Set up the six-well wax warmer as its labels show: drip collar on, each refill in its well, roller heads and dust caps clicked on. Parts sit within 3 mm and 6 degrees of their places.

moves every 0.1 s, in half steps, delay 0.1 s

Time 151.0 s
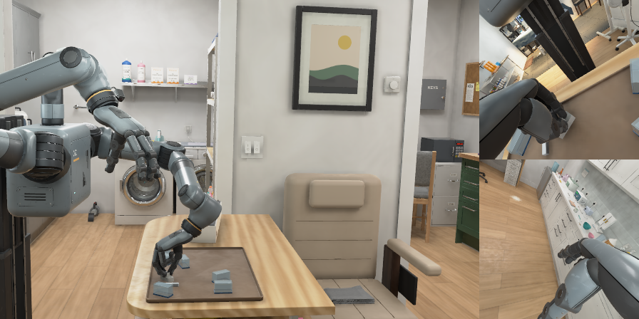C508 R448543511500600500586501449096t517487622i529606623m506607625r482607621e344525507 L452635614495600499597505526002t517462623i524444624m506442625r486457556e445558692

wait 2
Lt499487495i500505498m500509496
L500498500t500498499i500501499m500502499
Lt500501500i500499500m500499500
L500500500t500501500i500498500m500498500
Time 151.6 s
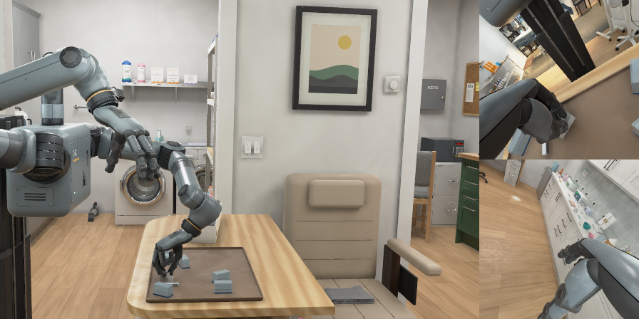C508 R448543511500600500586501449096t517487622i529606623m506607625r482607621e344525507 L452635614495600499597505526004t517463623i524443624m506442625r486457556e445558692

Lt500501500i500498500m500498500
L499498502t500502500i500497500m500498500
L499488502t500508500i501492500m500492499r500501503
L500480500t500513500i501487500m500488499r500502506
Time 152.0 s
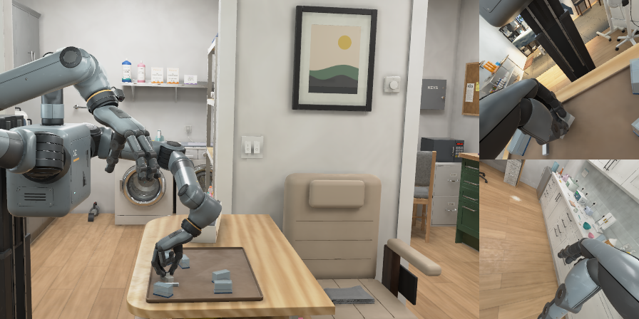C508 R448543511500600500586501449096t517487622i529606623m506607625r482607621e344525507 L452635614495600499597505526009t517466623i525440624m506439625r486457556e445557693

L500476500i501490501m500490500r500503507
L500478500r500502506
L500486500m500499500r500501505
Lt499501501i500499500r500500503
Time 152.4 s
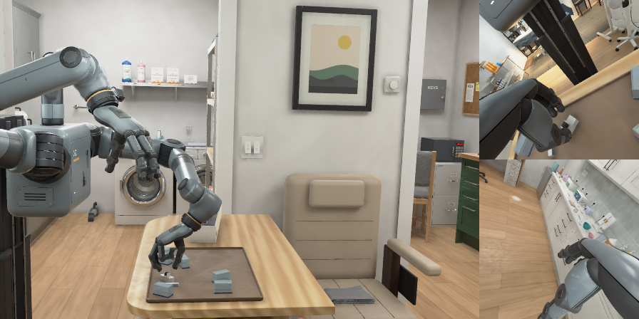C508 R448543511500600500586501449096t517487622i529606623m506607625r482607621e344525507 L452630614496600498597505526032t517477623i526429625m506428625r487460564e445556694

hold
hold
L498480499500494500500t500497500i500502500m500501500
L498464499500486500500t501489498i500506499m500505499r500500499
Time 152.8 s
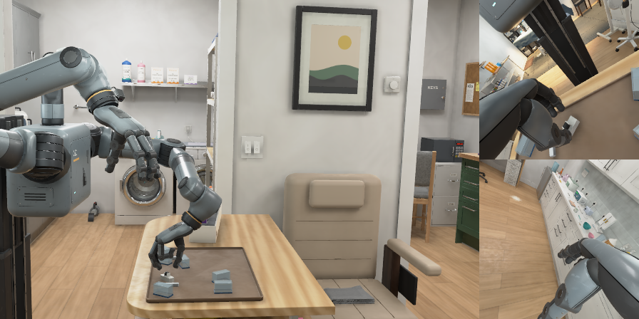C508 R448543511499600500586501449096t517487622i529606623m506607625r482607621e344525507 L452628614495600499596505528033t517478624i526429625m506428624r487460566e445555695

L500470500500472500500t500497500i500501500m500501500r500500501
L500488500500458500500t501490498i500504499m500505499r500500499e490486537
L498506499500452500500t500504501i500499501m500500501r500500501e487492538
L501518498500454500500
